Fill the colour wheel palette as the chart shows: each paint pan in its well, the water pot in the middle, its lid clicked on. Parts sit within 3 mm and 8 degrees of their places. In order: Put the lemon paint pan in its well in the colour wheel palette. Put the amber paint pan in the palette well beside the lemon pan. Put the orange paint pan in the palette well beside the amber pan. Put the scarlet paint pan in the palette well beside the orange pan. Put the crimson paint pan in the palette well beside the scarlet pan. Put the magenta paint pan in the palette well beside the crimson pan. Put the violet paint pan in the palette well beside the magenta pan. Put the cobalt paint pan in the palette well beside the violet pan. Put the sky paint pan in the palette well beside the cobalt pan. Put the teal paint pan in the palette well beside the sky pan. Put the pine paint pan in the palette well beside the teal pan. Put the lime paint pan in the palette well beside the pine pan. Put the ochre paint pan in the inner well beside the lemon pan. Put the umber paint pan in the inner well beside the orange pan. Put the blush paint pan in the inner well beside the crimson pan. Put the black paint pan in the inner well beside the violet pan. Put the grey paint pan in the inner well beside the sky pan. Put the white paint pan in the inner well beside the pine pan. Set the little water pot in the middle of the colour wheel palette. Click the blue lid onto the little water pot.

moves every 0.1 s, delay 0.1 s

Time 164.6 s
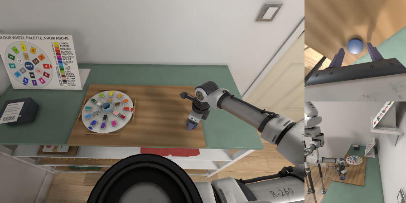C553 R548660336500600500553500585069e587573259 E493553

R500505500
hold
R500500500
R500500500500500500460
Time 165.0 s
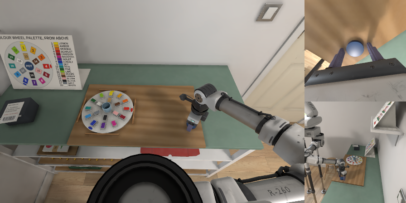C553 R548663337500600500553500585069e586575259 E493553

R500500500500500500460
R500500500500500500460
R500500500500500500460
R500500500500500500460
R500500500500500500490
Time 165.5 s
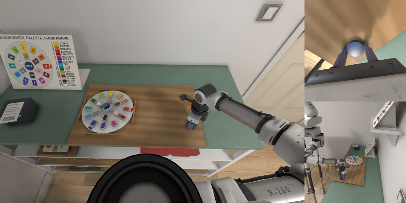C553 R548663337500600500553500585050e586575259 E493553

R500498500500500500490
R500492500500500500490e500491500
R499484500
R494472501
R487465502
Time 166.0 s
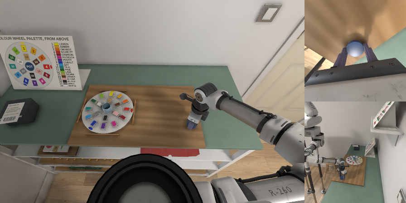C553 R548661337500600500553500585050e586573259 E493553

R472465506
R457473509e494486527
R446485510e491493539
R443494511e488498545
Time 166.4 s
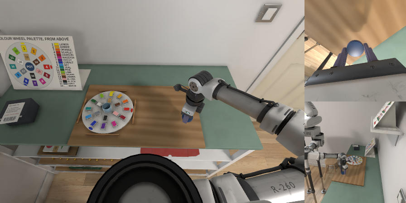C553 R538648339500600500553500585050e585567264 E493553

R442498511e486502547
R442500511e482504549
R441500511e480505549
R442500512e475505550
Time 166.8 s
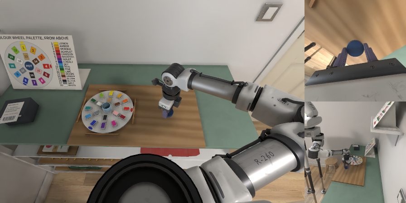C553 R514645343501600500553500585050e580566283 E493553

R442500512e470504550
R442501512e467506548
R442500512e465506545
R442500511e461506543
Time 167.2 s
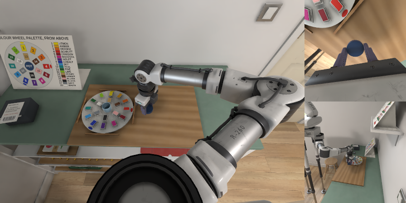C553 R490645348501600500553500585050e568568304 E493553

R442500511e457505541
R442500512e454505538
R442500512500500501500e453505534
R443500511e452506530
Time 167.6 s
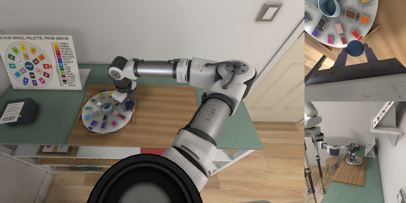C553 R467645352501600500553500585050e550570321 E493553

R447502510e454504525
R454505509
R467508507
R479510504
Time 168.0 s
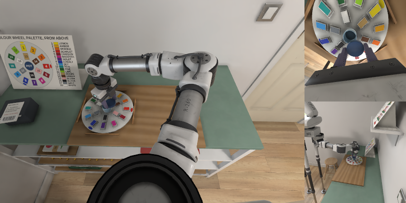C553 R445646357500600500553500585050e532572332 E493553

R491508502
hold
hold
hold
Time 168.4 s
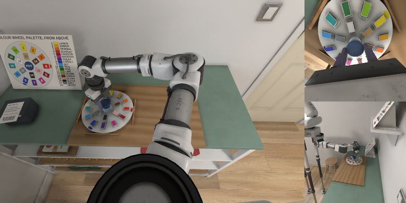C553 R440649358500600500553500585050e526575334 E493553

R499503500498500497500
R498506501496500494500
R498507500496500493500
R499505500498500495500
